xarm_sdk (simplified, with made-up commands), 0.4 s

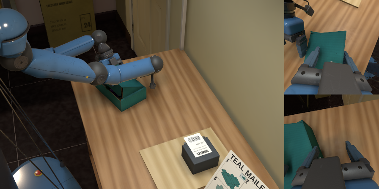R 705 -84 77, 16 62 -77, 97 -26 0, 89. L 546 -88 125, 6 -57 -82, -100 -3 -6, 75. Base. Camera -157 -1283 1331, 42 59 -69, 81 -59 -2
right.set_servo_cartesian([704.9, -83.6, 77.5, -180.0, -39.7, 75.1])
right.set_gripper_position(808)
left.set_servo_cartesian([546.2, -88.3, 124.6, -175.8, -35.0, -90.9])
left.set_gripper_position(680)
base.move(0.0, 0.0, 0.0)

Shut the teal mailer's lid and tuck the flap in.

right.set_servo_cartesian([704.9, -83.7, 77.1, -180.0, -39.7, 75.0])
right.set_gripper_position(810)
left.set_servo_cartesian([535.7, -88.4, 106.1, -166.2, -33.9, -96.4])
left.set_gripper_position(672)
